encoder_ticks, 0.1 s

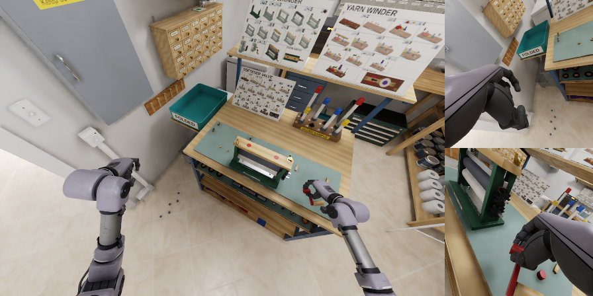R joints -5 37 96 48 -41 -3, 494 -441 89, 19 17 -97, 98 5 20, 16, tips 15 30 124, 22 61 125, 5 61 125, -12 42 56, -28 40 51. L joints 13 21 126 13 -99 17, 487 357 290, 4 3 -100, -99 -14 -4, 17, tips 16 -24 108, 23 -69 110, 5 -44 74, -11 -40 66, -27 -38 60. Torso joints 649. Base. Head 0 55. Camera 232 0 852, 57 0 -82, 0 -100 0
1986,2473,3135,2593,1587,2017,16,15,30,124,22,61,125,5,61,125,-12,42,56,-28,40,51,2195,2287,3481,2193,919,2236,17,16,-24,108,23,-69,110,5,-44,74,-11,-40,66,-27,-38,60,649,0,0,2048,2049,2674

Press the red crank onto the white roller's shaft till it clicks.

1987,2400,3149,2388,1604,2195,2,21,71,104,20,42,117,5,39,113,-12,42,56,-27,40,51,2195,2287,3481,2193,920,2236,18,16,-24,108,23,-70,110,5,-44,74,-12,-40,65,-27,-38,60,649,0,0,2048,2049,2674
